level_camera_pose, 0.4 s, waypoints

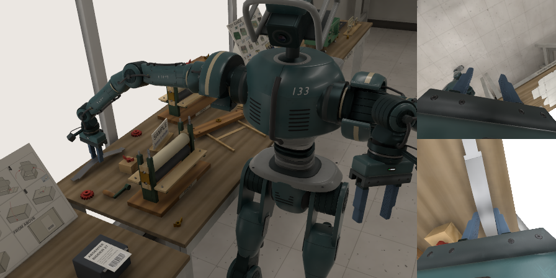R -502 945 1477, 0 100 1, -81 -1 59, 32. L 295 592 670, -13 97 -21, -93 -19 -32, 58. Base. Camera 986, -3 51 86, 100 5 0
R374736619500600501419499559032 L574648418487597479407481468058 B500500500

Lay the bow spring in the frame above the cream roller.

R375699619501600500420501560000
